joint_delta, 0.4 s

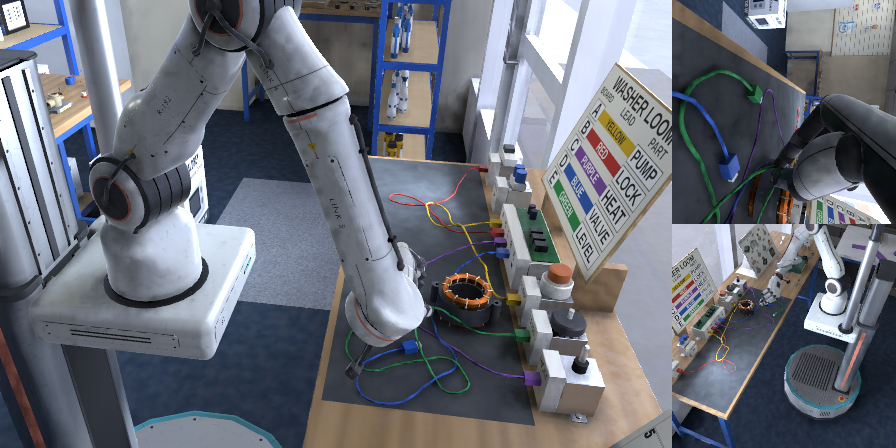R joints 21 30 126 -89 -81 -14, 513 78 910, 61 47 -63, -58 81 5, 0, tips 21 56 177, 23 74 178, 9 64 89, -14 60 80, -31 59 72. Torso joints 573. Base. Camera 436 -713 1555, -9 85 -52, 99 12 3

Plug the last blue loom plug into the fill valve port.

R468578398451449529500t501511497i502488496m500499500r499501499l501500500 B500500500
